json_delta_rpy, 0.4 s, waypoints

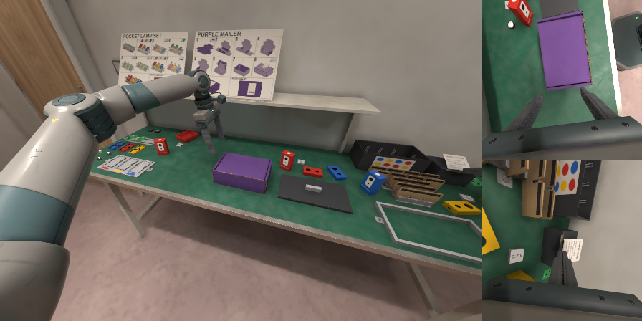R 803 -779 94, 84 -11 -53, 52 -7 85, 0. L 735 237 145, 5 -18 -98, -99 11 -7, 96. Base. Camera 141 16 493, 81 16 -57, 19 -98 0

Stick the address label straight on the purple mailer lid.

{"right": {"position": {"x": -21.9, "y": 5.1, "z": 70.0}, "rotation": {"roll": 0.3, "pitch": 1.2, "yaw": 0.2}}, "left": {"position": {"x": 0.5, "y": -0.5, "z": -0.1}}, "base": {"forward": 0.0, "left": 0.2, "turn_left": 0.0}}
